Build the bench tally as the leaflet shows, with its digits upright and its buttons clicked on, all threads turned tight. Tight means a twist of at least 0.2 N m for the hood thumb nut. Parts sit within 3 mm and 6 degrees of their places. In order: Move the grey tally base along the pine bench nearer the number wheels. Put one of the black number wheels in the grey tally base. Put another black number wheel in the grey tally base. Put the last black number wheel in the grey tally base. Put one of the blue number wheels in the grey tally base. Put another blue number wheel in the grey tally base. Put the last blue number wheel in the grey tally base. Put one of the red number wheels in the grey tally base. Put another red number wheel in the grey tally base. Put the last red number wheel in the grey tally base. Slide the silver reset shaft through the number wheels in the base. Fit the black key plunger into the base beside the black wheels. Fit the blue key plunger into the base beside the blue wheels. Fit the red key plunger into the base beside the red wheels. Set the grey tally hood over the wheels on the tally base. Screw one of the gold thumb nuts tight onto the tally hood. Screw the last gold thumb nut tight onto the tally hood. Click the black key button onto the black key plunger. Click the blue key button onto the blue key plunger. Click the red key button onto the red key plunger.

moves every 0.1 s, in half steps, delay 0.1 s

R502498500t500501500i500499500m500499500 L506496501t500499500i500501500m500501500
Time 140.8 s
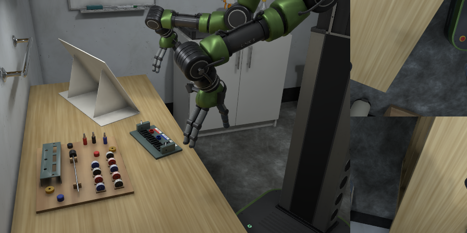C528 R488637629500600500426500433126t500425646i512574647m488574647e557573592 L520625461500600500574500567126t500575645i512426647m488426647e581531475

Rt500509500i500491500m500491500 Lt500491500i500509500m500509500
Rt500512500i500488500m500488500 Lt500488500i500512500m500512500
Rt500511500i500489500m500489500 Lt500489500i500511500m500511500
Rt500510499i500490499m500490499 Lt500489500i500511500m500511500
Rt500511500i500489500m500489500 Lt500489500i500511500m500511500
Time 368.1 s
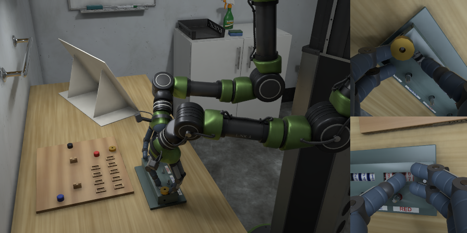C528 R476662484472590468464521591004t500488646i512511647m488507645e571612520 L488662447500600500410500544031t500523645i512472648m488478647e589606436

Rm500535508 L536500475i500505499m500503499
L551500533i500501499
Rm500535508 L538500579m500501500
Rm500535508 L502500569
Rm500536508 L460502524
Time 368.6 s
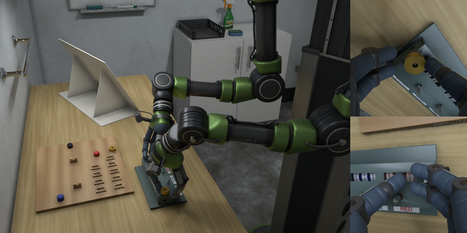C528 R476662484472591468464521591004t500488646i512511647m488508645e571612520 L492662445499600500410499544031t500526646i512478646m488478646e594608436

L446500464t500499500i500500501
L460500420
Rm500537508 L497500431i500507499
L536498475
Rm500538507 L552500535i500502500
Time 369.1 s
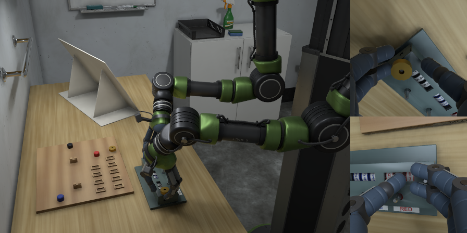C528 R476662484472591468464521591004t500488646i512511647m488508645e572612520 L487662441500600500410500544029t500523646i512478647m488476647e590607435

L538500579
L502502569
L460502524t500496499
L445500466i500499500
L460500420
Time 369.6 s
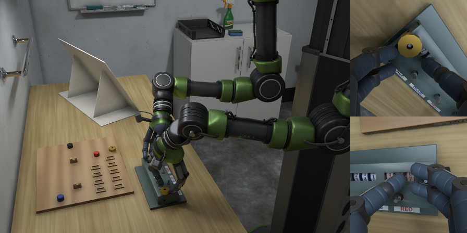C528 R476662484472590468464521591005t500488646i512511647m488509645e571612520 L491662450500600500410500544028t500523646i512478647m488478647e592607437

Rm500538508 L497500431i500506498
L536498475i500505498
L552500535i500502499
L538500579
L502502569
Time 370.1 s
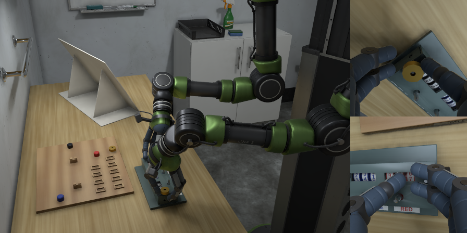C528 R476662484472591468464521591005t500488646i512511647m488509645e572612520 L491662444499600500410499544032t500527646i512478646m488478647e594608436

L460502524
L445500466
Rm500538507 L460500420
L497500431
L538498475
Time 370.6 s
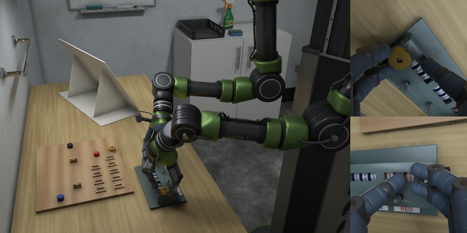C528 R476662484472590468464521591005t500488646i512511647m488509645e572612520 L487662443500600500410500544031t500523645i512476646m488474648e589606435

L552500535i500501500
Rm500538508 L538500579
L501502571
L460502524
Rm500537508 L445500466
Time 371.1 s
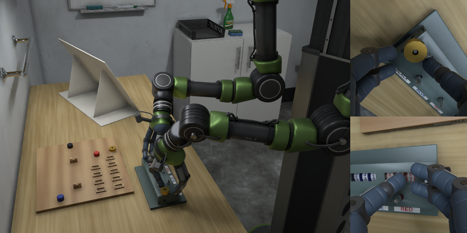C528 R476662484472590468464521591005t500488646i512511647m488509644e571612520 L492662450500600500410500544029t500523646i512478646m488478647e592607437

L460500420
L497500431i500507499
L538498475
L552500535i500501500
Rm500536508 L538500579
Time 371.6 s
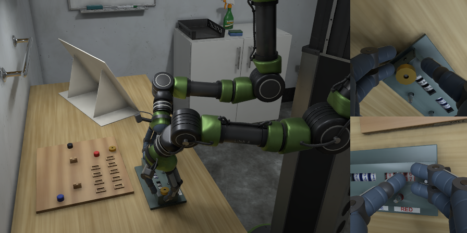C528 R476662484472591468464521591005t500488646i512511647m488509644e572612520 L490662441500600500410500544028t500523646i512478646m488478647e593608435

L501502571
L460502524
L445500466
L460500420
L497500431i500507499
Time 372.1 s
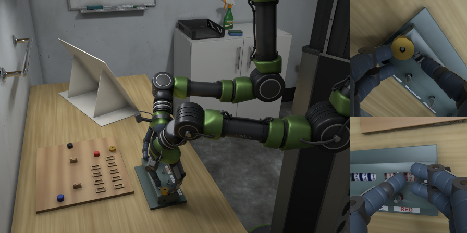C528 R476662484472590468464521591005t500488646i512511647m488509644e571612520 L488662447500600500410500544031t500523645i512472648m488478647e589606436

Rm500535508 L536498475
L552500535i500502500
L538500579
L502502569
L460502524
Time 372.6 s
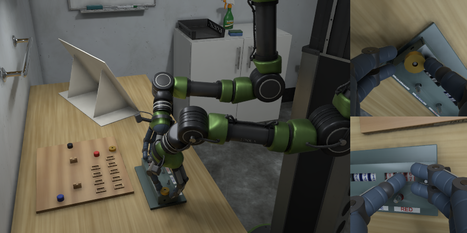C528 R476662484472591468464521591005t500488646i512511647m488509644e572612520 L492662445499600500410499544031t500526646i512479647m488478647e594608436

Rm500534508 L445500466
L460500420
L497500431
L538498475i500504499
L549500526
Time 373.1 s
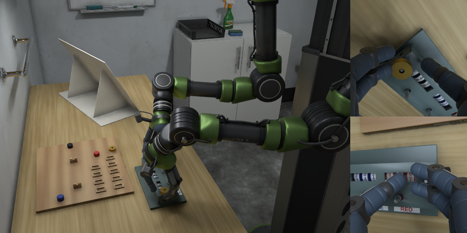C528 R476662484472591468464521591005t500488646i512511647m488509644e572612520 L487662441500600500410500544029t500523645i512478647m488476647e590607435

L528500556
Rm500533509 L504502547
L490504514
L484500489
hold
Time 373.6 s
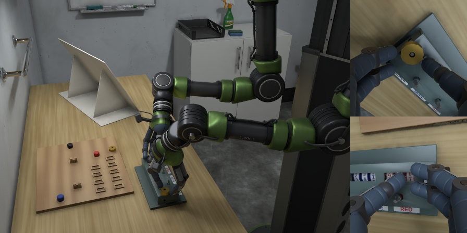C528 R476662484472590468464521591004t500488646i512511647m488508645e571612520 L491662447500600500410500544028t500523646i512478647m488478647e592607436

Rm500534508
L497500497
Rm500535508
hold
hold
hold
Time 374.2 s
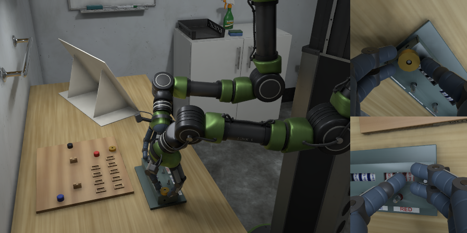C528 R476662484472591468464521591004t500488646i512511647m488508645e571612520 L490662445500600500410500544028t500523645i512478647m488478647e592607436

hold
L498502501
Rm500536508
L498502501
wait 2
R502520501 L511502528
R502518501m500537508 L516500546
R502516501 L492500529
L461500491
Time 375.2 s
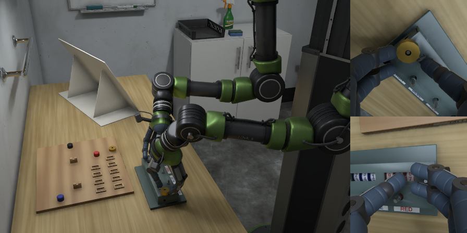C528 R476662484472591468464521591005t500488646i512511647m488509645e571612520 L491663449500600500410500544028t500523645i512478647m488478647e593607437

R502516501 L455500444
L473500420
L514498450i500508498
L546500498i500503499
Rm500536507 L551502556i500501500
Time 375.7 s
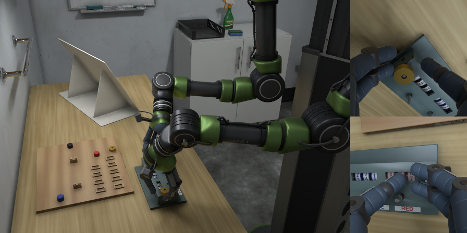C528 R476662484472591468464521591005t500488646i512511647m488510646e572612520 L489663441500600500410500544028t500523645i512479646m488477647e591607435

L527500582i500499500
L486502552t500497499
L450500501
L447500444
L469498417
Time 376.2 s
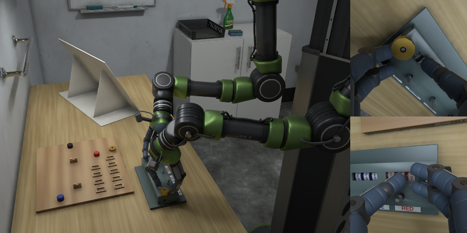C528 R476662484472590468464521591005t500488646i512511647m488510646e572612520 L488663447500600500410500544031t500523645i512471648m488478647e589606437

L515498448i500508499
L545498494i500503500
L545502541
L517500557
L497502534
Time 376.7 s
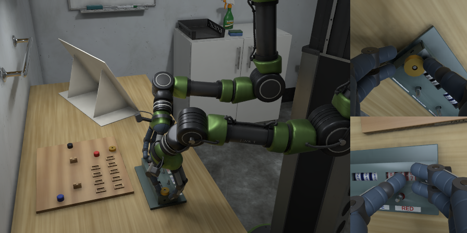C528 R476662484472591468464521591005t500488646i512511647m488510646e572612520 L491662445499600500410499544031t500526646i512478647m488478647e593608436

L487502503
L485500486t500499500
hold
hold
hold
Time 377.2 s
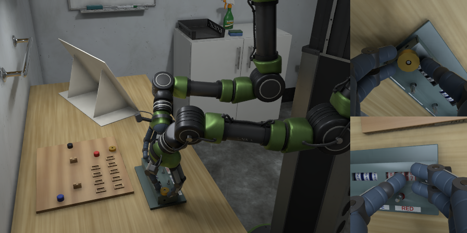C528 R476662484472591468464521591005t500488646i512511647m488510646e572612520 L490663445500600500410500544028t500523645i512478647m488478647e592607436

hold
L498502501t500496500i500504500m500504500
L495502503t500490500i500505500m500505500
Lt500495500i500505500m500505500
Lt500501500i500505500m500505500
Lt500495498i500504499m500504499
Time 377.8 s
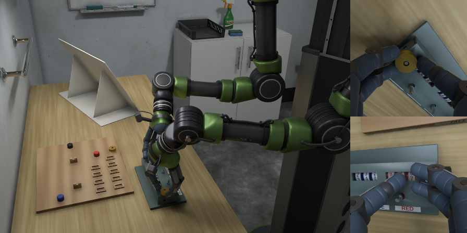C528 R476662484472591468464521591005t500488646i512511647m488510646e572612520 L489663445500600500410500544020t500519646i512482647m488482647e591607436

L499500502500502500500t500485494i500510496m500510496
L499500502500520500500t500476489i500516493m500517493
L499500502500542500500t500474488i500519492m500519492
L499500502500558500500t500476488
L499500502500566500500i500519492
L500500500500570500500m500517493
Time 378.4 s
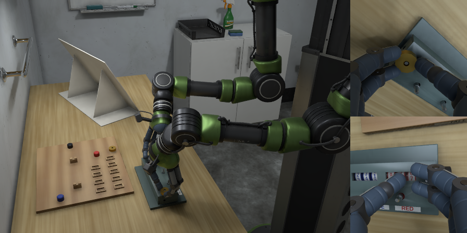C528 R476662484472591468464521591005t500488646i512511647m488510646e572612520 L489663445500600500425500566014t500515644i512483646m488485646e588606435

L500498500500572500500
L500498500500572500500
L500498500502568501500
L498498499502550501500
L498498499
